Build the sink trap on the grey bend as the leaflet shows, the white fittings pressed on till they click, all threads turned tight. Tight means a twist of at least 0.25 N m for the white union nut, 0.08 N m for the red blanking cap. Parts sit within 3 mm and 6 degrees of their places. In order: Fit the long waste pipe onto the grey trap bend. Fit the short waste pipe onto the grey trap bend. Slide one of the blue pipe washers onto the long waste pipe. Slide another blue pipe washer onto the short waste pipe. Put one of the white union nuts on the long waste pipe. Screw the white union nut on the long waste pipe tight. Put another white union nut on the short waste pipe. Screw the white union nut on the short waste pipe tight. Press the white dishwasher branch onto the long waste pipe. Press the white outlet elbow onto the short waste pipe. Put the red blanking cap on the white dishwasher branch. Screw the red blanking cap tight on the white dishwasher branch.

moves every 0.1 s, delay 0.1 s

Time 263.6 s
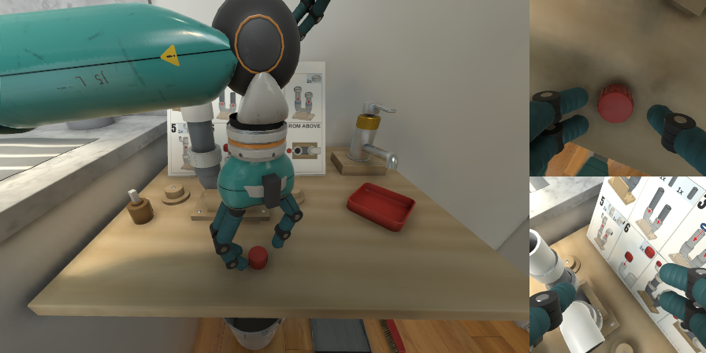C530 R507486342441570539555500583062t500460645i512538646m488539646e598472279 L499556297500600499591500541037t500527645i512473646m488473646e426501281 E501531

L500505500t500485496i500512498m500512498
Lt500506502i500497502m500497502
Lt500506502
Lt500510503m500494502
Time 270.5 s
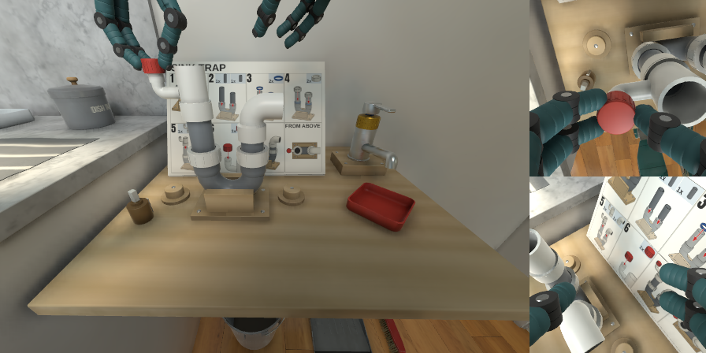C530 R507486342440570539555500583062t500460645i512538646m488539646e598472280 L461496331500600500593500464018t500519645i512484646m488483645e406454283 E501531

L498501502500543499500
L497501502500543499500
L498502502500543500500
L498502502500543500500
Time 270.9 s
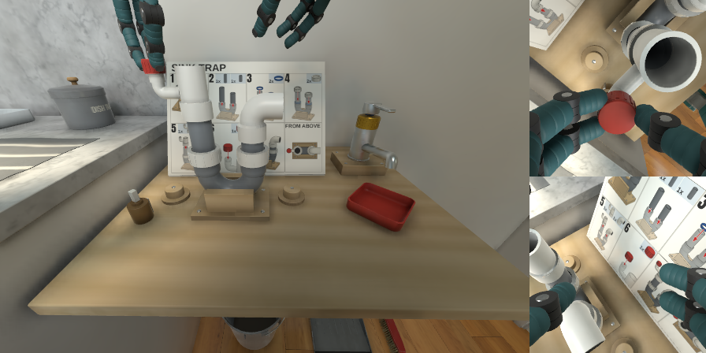C530 R507486342440570539555500583062t500460645i512538646m488539646e598472280 L461496331500600500552500415019t500520645i512484646m488484646e406455283 E501531

L498502502500541499500
L498501502500536499500
L498501502501526500500
L498501502501512500500
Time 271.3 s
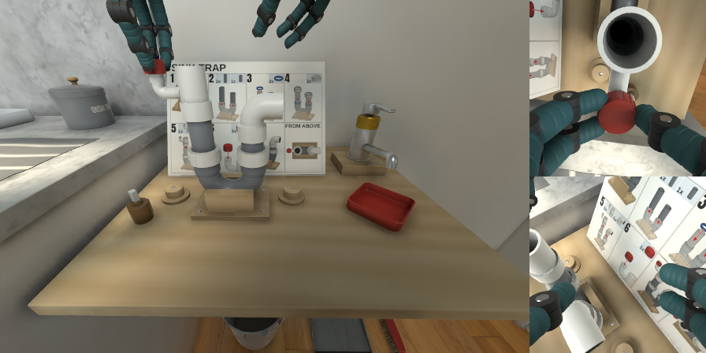C530 R507486342440570539555500583062t500460645i512538646m488539646e598472280 L461496331500600500502500400019t500520645i512484646m488484646e406456283 E501531

hold
hold
L500500501500500500500t500487496i500508497m500507498
Lt500496499i500503499m500502499
Lt500501500i500499500m500499500
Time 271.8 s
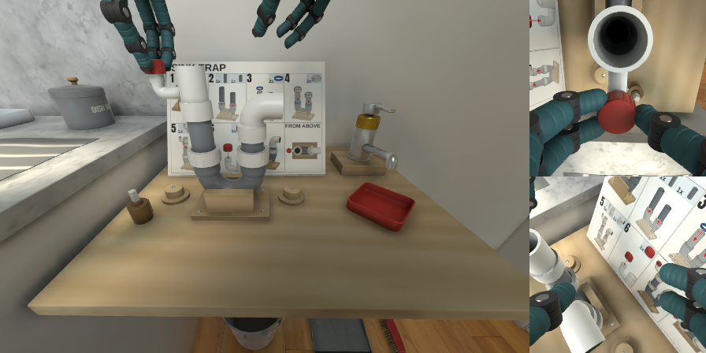C530 R507486342440570539555500583062t500460645i512538646m488539646e598472280 L461496331500600500498500400019t500520645i512484646m488483646e406456283 E501531

Lt500502500i500498500m500498500
Lt500503500i500497500m500497500
Lt500503500i500496500m500496500
Lt500503500
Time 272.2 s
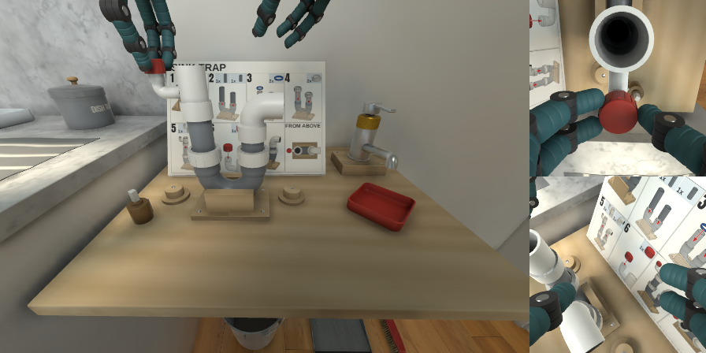C530 R507486342440570539555500583062t500460645i512538646m488539646e598472280 L461496331500600500499500400026t500524646i512481646m488480646e406456283 E501531

Li500497500m500497500
Li500497500m500497500
Li500497501
L500500500500497500500m500498501
L500500500500485501500e500490498
